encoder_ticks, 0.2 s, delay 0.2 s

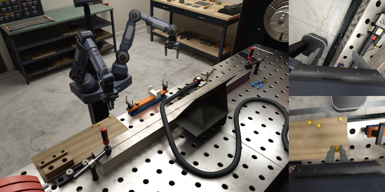R joints -41 38 -48 99 8 56 -5, 432 -187 1017, 0 0 -100, 0 100 0, 14. L joints 58 7 16 90 -19 72 -107, 275 529 1101, 0 0 -100, 94 35 0, 92. Torso joints 557. Base. Camera 1516 -765 1988, -63 50 -59, 64 77 -2
1581,2481,1504,3169,2144,2681,1989,14,2705,2123,2233,3071,1834,2868,829,92,557,0,0,2048

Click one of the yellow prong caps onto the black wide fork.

1493,2545,1547,3079,2172,2752,2121,1,2704,2124,2233,3071,1833,2869,830,92,557,0,0,2048
